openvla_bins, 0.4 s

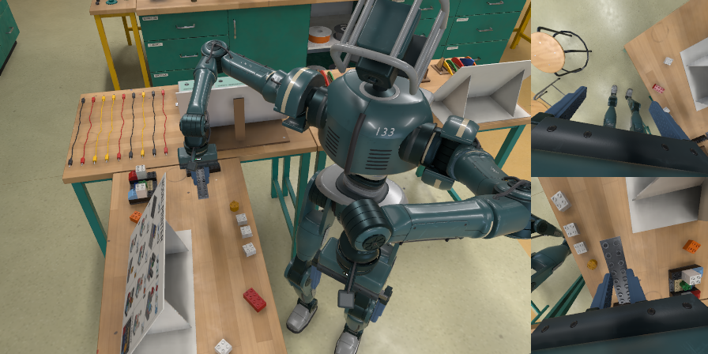R -199 9 1251, -1 72 69, -98 13 -15, 25. L 146 222 744, -1 72 69, -84 -39 39, 110. Base. Camera 1044, 1 -72 -69

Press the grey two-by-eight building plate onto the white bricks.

75 86 157 127 126 127 1 128 128 128 128 128 128 255 128 128 128
